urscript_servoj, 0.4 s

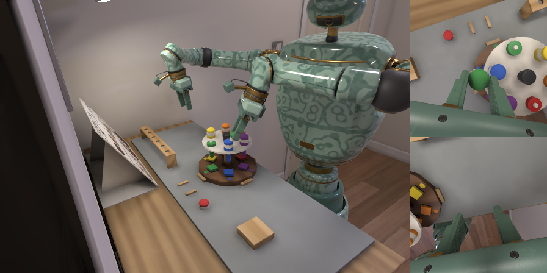R joints 107 73 -86 101 154 -138 94, 423 -414 210, -18 3 -98, -18 -98 0, 46. L joints 107 10 -87 96 108 -90 -110, 494 -78 212, 29 -28 -92, -70 -71 -1, 30. Torso joints 286. Base. Camera 1019 376 550, -59 -67 -45, -73 68 -5
servoj([1.8656, 1.2722, -1.5055, 1.7683, 2.6855, -2.4164, 1.6329]) # right
rq_move(149) # right
servoj([1.8601, 0.1702, -1.5266, 1.6809, 1.8792, -1.5752, -1.9142]) # left
rq_move(185) # left
set_torso([0.286])
set_base([0.000, 0.000, 0.0000])

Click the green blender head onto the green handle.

servoj([1.8654, 1.2691, -1.5057, 1.7645, 2.6869, -2.4160, 1.6325]) # right
servoj([1.7931, -0.0949, -1.4906, 1.3605, 1.8361, -1.5405, -2.1254]) # left
rq_move(209) # left
